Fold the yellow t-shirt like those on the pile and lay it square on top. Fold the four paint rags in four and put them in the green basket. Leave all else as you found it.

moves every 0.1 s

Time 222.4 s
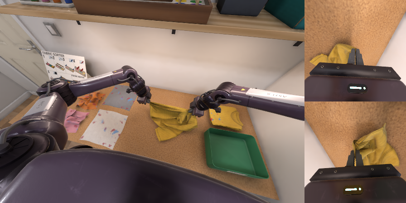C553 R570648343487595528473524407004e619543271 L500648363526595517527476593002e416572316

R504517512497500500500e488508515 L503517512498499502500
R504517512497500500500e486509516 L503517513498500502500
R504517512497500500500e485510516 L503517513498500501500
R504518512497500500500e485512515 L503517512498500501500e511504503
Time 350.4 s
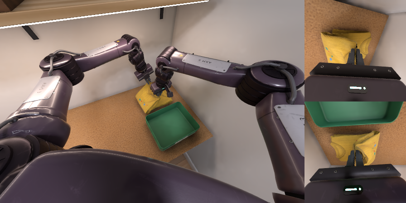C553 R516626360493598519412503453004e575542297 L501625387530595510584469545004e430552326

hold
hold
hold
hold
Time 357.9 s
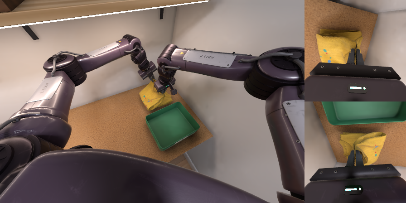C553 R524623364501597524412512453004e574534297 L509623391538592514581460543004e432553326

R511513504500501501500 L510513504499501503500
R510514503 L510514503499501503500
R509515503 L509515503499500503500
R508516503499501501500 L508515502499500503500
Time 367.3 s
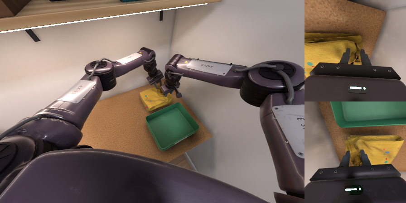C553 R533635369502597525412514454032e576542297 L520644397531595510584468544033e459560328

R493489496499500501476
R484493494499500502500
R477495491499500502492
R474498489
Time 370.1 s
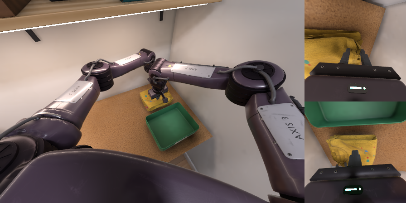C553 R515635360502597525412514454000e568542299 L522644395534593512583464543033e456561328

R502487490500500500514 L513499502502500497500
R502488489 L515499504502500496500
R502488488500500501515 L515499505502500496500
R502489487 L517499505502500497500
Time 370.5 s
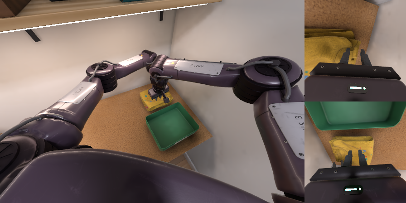C553 R515629356502597525412513454019e572539298 L529644398539591514581459542033e460562327

R502489486499500501505e507493498 L517499506502500497500
R502490487499500501500e506493498 L515498505502500497500
R502492488499500502504e508496498 L510498502502500497500
R501494488 L506496500
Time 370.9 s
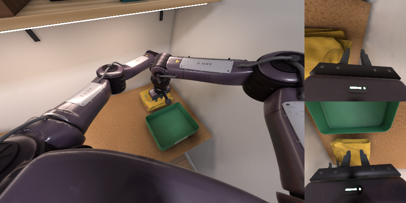C553 R516625351500597524412511454028e576536297 L535643401543589516579454541033e468562326

R501495489499500501503 L501494498
R501496491 L500488496
R500497492 L499485495500500501497
R499498494500500501500 L499486495
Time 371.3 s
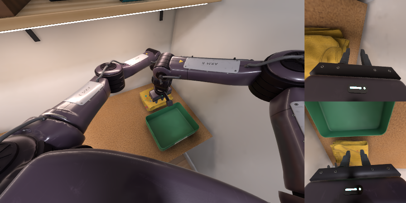C553 R516624347499597523412510454031e578535296 L536639401543589517579454541033e467560327

R500499495500500501503 L499488496
R501500496 L500491496
L500494496
R500499498 L499497497
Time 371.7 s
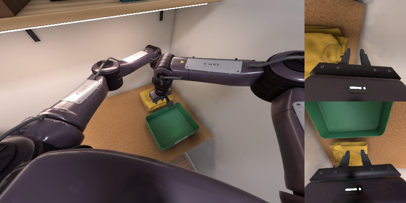C553 R516624346498597523412509454034e579536296 L536636401543589517579454541030e465559327

hold
hold
hold
R502500500 L499499496
R503500502500500500496 L497499496500500501496
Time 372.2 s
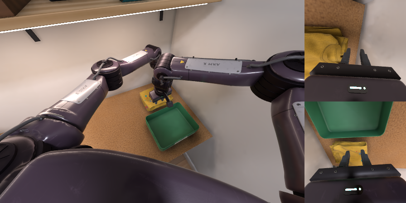C553 R516624346498597523412509454034e579536296 L536635400543589517579454541030e465559327

R504501504500500499500 L494499496
R506502507501500498490 L491499496499500501492
R508503510501500498500 L488499495499500502500
R509504512501500498483 L486499495499500502486
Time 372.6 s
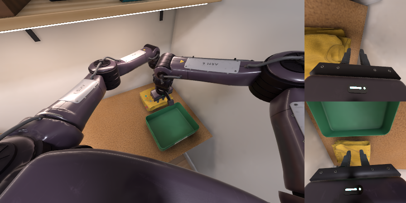C553 R518625350500597523412511454024e578536296 L532636400541590516580456541022e462558328

R511506514502500498500 L485499494498500503500
R512508515502500497493 L484499494498500503494
R512509515502500497500 L486499494499500503500
R512509515502500497500 L486499494499500503500
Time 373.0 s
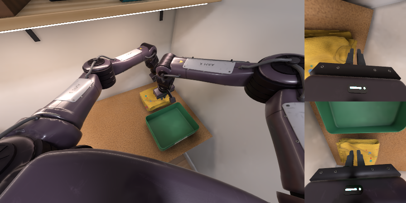C553 R523629357504597525412516454010e577538297 L526636398537592514582461542010e458557328

R513510515502500497500 L485501494499500502500
R513511516502500497496e491504502 L485503494499500502496
R513513515502500497500e490508503 L486506495499500502500
R511514514502500497495e491510502 L488509495499500501495
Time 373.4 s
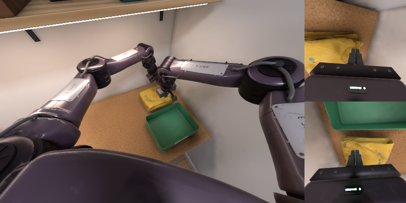C553 R529634364509596528413521455002e574540298 L519637397534593512583464543001e453558329

R509516509 L492511495499500501500
R505516504501500498500 L496511496
R503516500 L499513497500500501500
R501516499501500500500 L500514498
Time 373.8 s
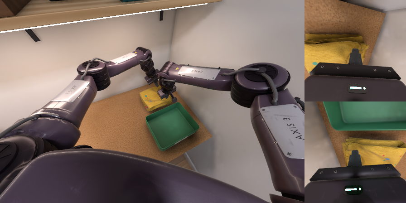C553 R532642367512595529414524455000e571545298 L517643396533594511583466543000e453560328

R500514499 L501512498
R500512498 L500510497
R501507498 L500507497
R501504498 L500504498
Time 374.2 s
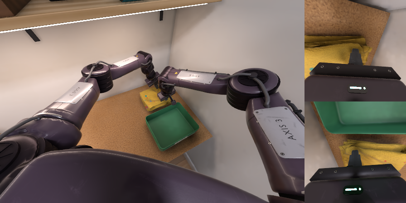C553 R531647367511595529414524455000e570548298 L517648397533594511583466543000e455563328

hold
hold
hold
R501499499
L501499498
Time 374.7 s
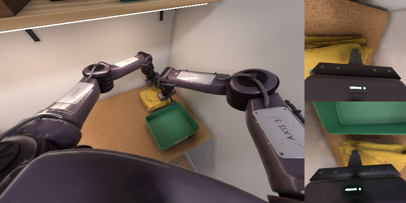C553 R531648367511595529414524455000e570549299 L517649397533594511583466543000e455563328

R502500499500500499500 L502499498
R503500500501500499500 L503499498500500499500
R504500500501500499500 L503500499501500499500
R505501501501500498500 L504500500501500499500
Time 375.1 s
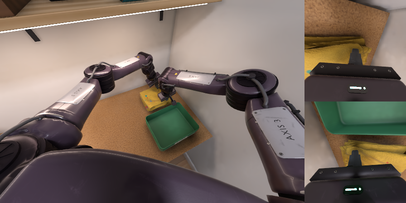C553 R532648368513595530414526456000e570549299 L518649397534593512583465543000e456563327

R505501501501500498500 L504500500
R505500501501500499500 L504500499501500499500
R505500500501500499500 L504500499
R504500500 L503500499
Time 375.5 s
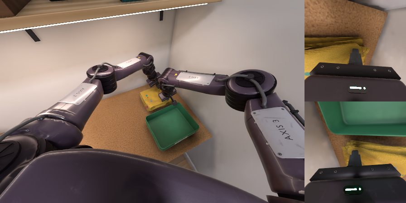C553 R534649369515594531415528456000e570549299 L520649398535593513583463543000e459564327

R503500500501500499500 L502499498500500499500
L501499498
hold
hold
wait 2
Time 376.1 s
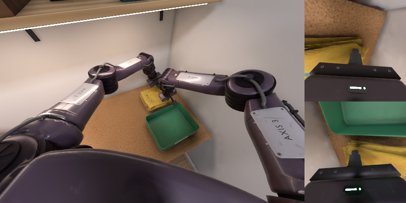C553 R535649369516593532415529456000e570549299 L520650399536593513582462543000e460564327

R502500499 L501499497
L502499497
R503500499500500499500 L503499498501500499500
R504500500 L503500499
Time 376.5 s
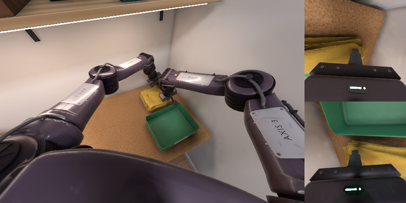C553 R536649369517593532415530456000e569550299 L521650399537592513582461543000e460564327

R504500500 L503501499501500499500
R505501501501500499500 L504500499501500499500
R506501501 L505500499501500498500
R505500501 L505500499
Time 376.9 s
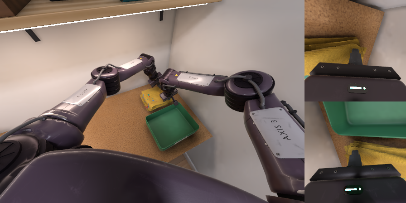C553 R538650370518593533416531456000e570550299 L523650400539591514581459542000e462565327

R504500501501500499500 L504500499501500499500
R504501500 L504500499501500499500
R503501500 L502501498
R503500500 L502500498
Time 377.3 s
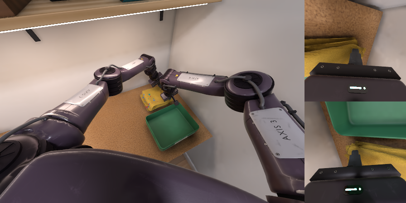C553 R539650371518592533416532456000e570550299 L525651401540591515581458542000e464565326

hold
hold
hold
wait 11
R501498499 L500498496
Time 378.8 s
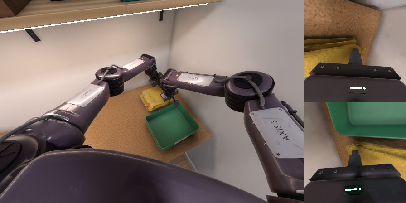C553 R539650371518593533416532456000e570550299 L525651401539591515581458542000e466565326

R501496499 L500496496
R501492499 L500492496
R501489498 L499488496
R501485497499500501500e501491501 L499485496
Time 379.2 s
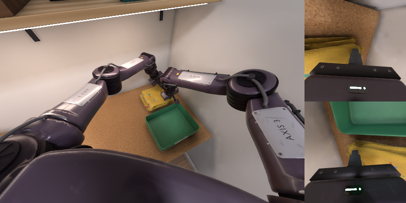C553 R539647371518593533416532456000e571548298 L525648401539591515581458542000e463563326

R500482497499500501510e500489499 L499482496500500501510
R499480497499500502508e503489499 L499480495499500502508
R497480496499500502511 L498480494499500501511
R495480495499500502500 L496479493500500501500
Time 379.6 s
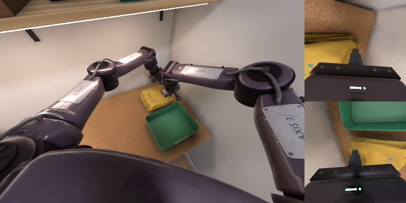C553 R538639370516593532415530456000e573543298 L525640401538591514581460542001e460560328

R490482492499500503516 L492481491499500502515
R488483491499500502500 L492483490
R488485491499500502505 L492485489
R489489492 L493488490
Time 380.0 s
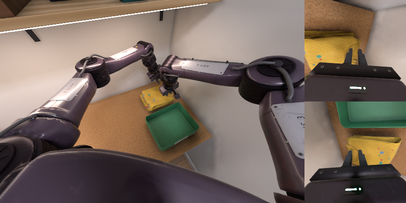C553 R533632367513594530414526455019e574539297 L521632397537592513582461542016e451557329

R492491493499500501500 L494491492500500501503
R494494495 L497495494
R497496496 L499497496
L500498497499500500500
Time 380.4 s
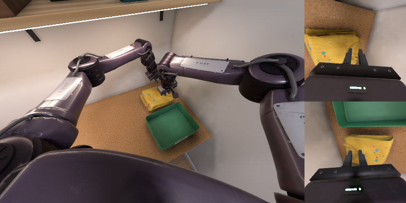C553 R530629366512595529414525455019e573538297 L519630396536592513582462543019e448556329

hold
hold
hold
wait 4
B497501501
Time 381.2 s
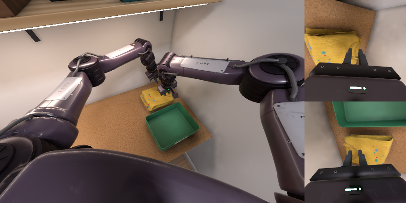C553 R530629365512595529414525455019e573538297 L519630395536592513582462543019e448556329

B487505506
B473511513
B461516519
R495495494501500500500 B452519523
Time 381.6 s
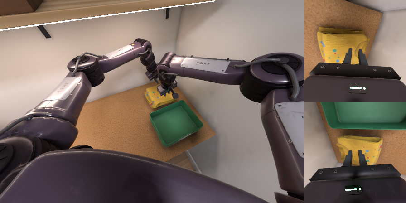C553 R529630364511595529414524455019e572537295 L519630394535593512582463543019e445555327

B448521525
B447521525
B452520523
B460516519
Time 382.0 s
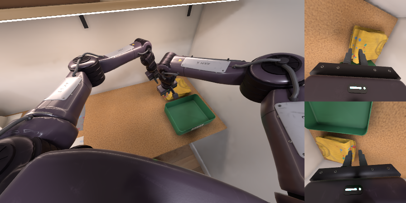C553 R531629366511595530414524455019e575538298 L520630396536592513582462543019e449556330

R503501501 B471512514
L503501501 B484506508
B495503503
B497506503
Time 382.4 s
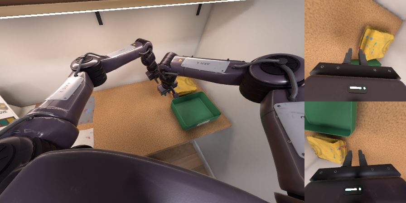C553 R531629366511595530414524455019e575538299 L520630397536592513582462543019e451556330

B494514507
B489522511
B483530515
B479537518
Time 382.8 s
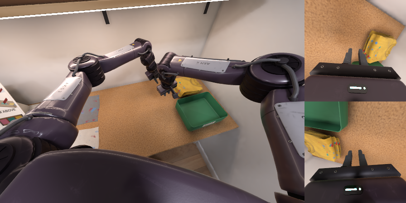C553 R529630365511595529414524455019e569538296 L518630395535593513582463543019e443555327

B476542520
B474547523
B471551525
B470554527
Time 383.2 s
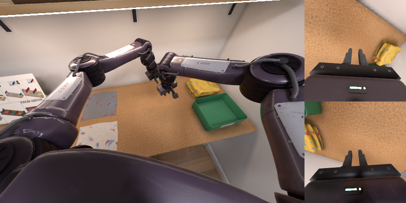C553 R530629365511595529414524455019e573538297 L519630395536593513582463543019e448555328

B468557529
B467559530
B466559529
B467558529
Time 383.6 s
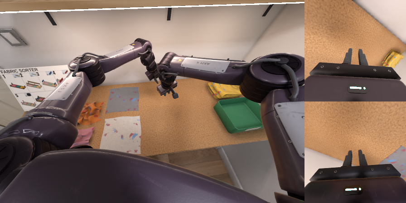C553 R530629365511595529414524455019e574538297 L519630395536592513582462543019e448555328

B468557529
B469555527
B471551525
B474547523
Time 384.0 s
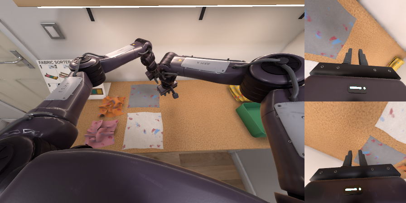C553 R531629365511595529414524455019e574538297 L520630396536592513582462543019e449555329

B477542521
B480536518
B484530515
B488523512
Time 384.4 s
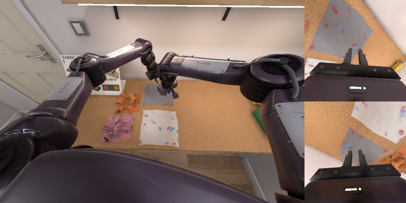C553 R531629366511595530414524455019e575538298 L520630396536592513582462543019e450556329

B492515508
B496507504
hold
hold
